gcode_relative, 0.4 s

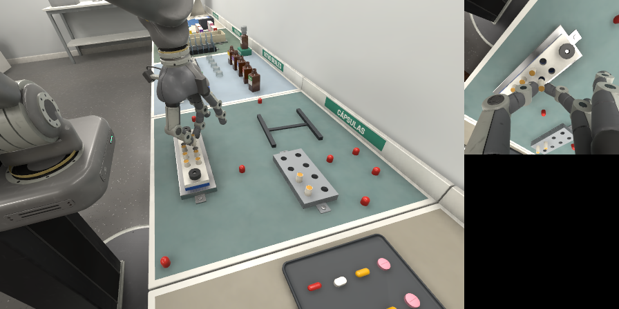R 377 9 84, 0 0 -100, 74 68 0, 7, tips 0 -17 175, 30 103 174, 0 13 178, -30 95 176. Base. Camera 361 -472 407, 18 74 -65, 96 -28 -6

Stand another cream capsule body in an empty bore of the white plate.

G91 G1 X0.9 Y0.5 Z-3.3 A0.0 B0.0 C0.0 S0.0
